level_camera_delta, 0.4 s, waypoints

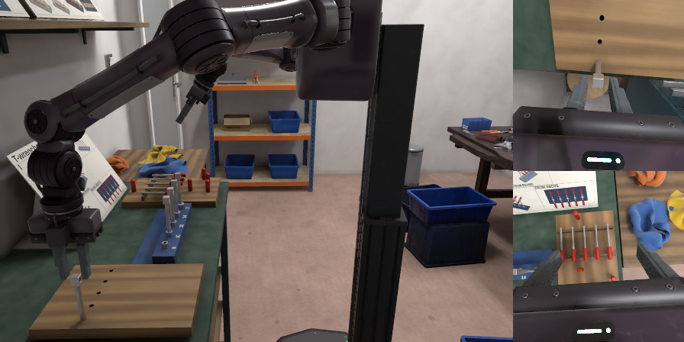R -256 293 1377, -57 82 -1, -2 0 100, 110. L -343 434 649, 0 100 0, 100 0 1, 30. Base. Camera 568, 0 34 94, 100 1 0

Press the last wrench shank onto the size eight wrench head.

R500500500 L500522500501500500500 B500500500
